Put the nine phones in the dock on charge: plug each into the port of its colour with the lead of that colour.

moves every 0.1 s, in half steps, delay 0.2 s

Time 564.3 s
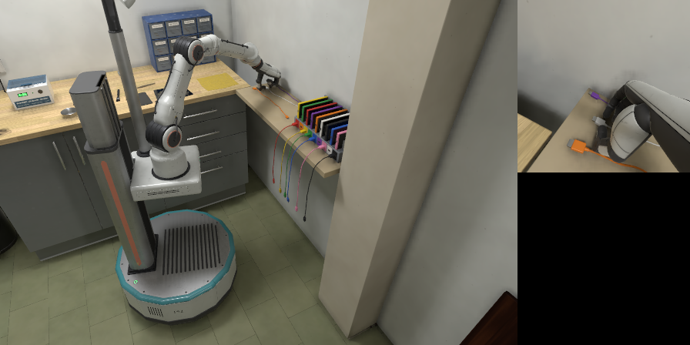C538 R509711705498599515588495547008t524545653i525588656m509561604r486557593l470556584e428619594

hold
Rt500502501i500498501m500500501
Rt500504500i501495500
Rt500505500
Rt500504500i501494500
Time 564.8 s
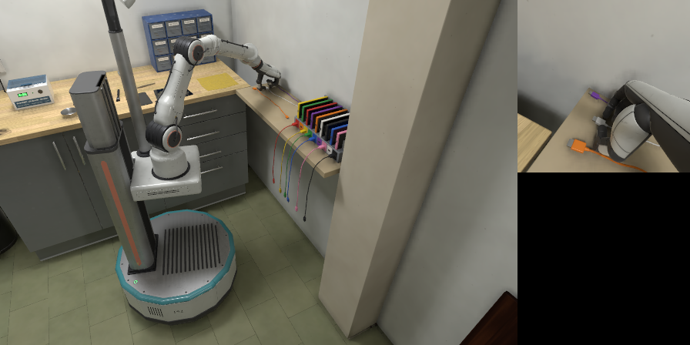C538 R509711705498599515588495547007t525546655i525588657m509562605r486557594l470555585e428619594

Ri500495500
Rt500502500i500498500
R498498498t500500499i500497498m500500499r500500499l500500499
Rt500501498i500497497m500500497r500501497l500500497
Rt500503498i500495498m500500496r500500496l500500496
R498494498m500500496r500500496
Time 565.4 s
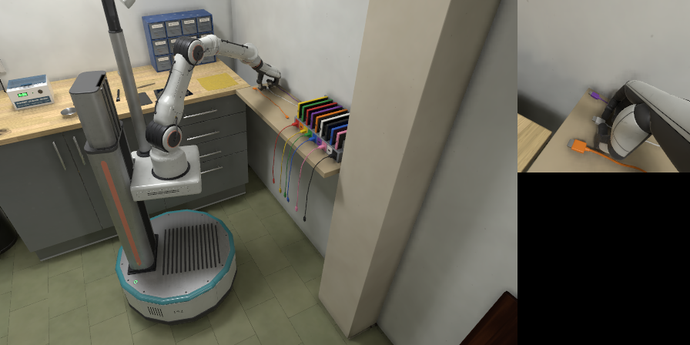C538 R509711705498599515588495547001t525550655i526582657m509562605r486557593l470555584e428619594

R498490498t501505499m500500496r500501496l501501497
R498482498t501506498i501495498m500500496l501501497
R498476498t501507497i501494497m500500496r500501497
R500480498i501493497m500500496r500501497l500501497
R500490498
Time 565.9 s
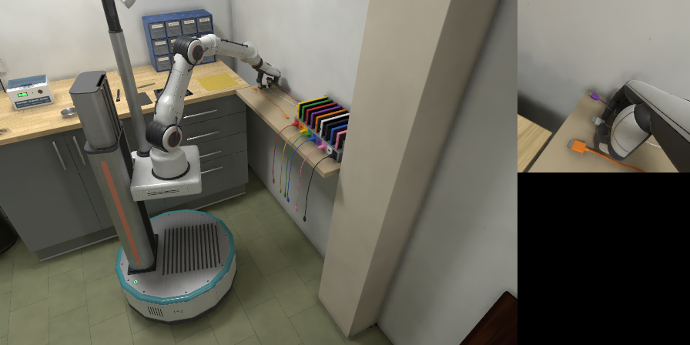C538 R509709705498599515588495547000t524550655i526581657m509562598r486558587l470557579e428619593

Rt501509496i502492496m500501497r500501497l500501497
Rm500501497r499501497
Rt501510496i502491496m500501497r499501497l500501498
hold
Rt501510495i501490495m500501497r500501497l500501498
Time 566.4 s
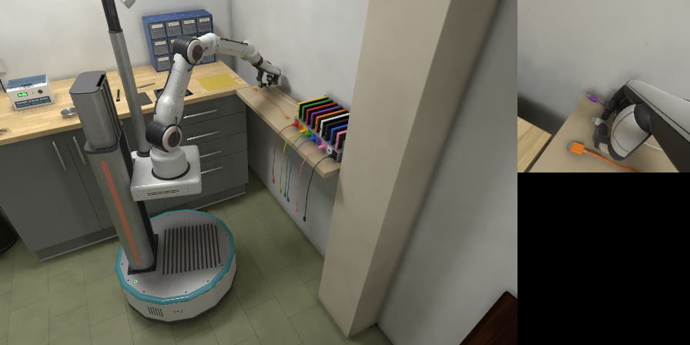C538 R509707705498599515588495547001t524550655i526581657m509563593r486559583l469558575e428619593

R498494496
R498490496
R498482496
R498474494
R497458490500504500500
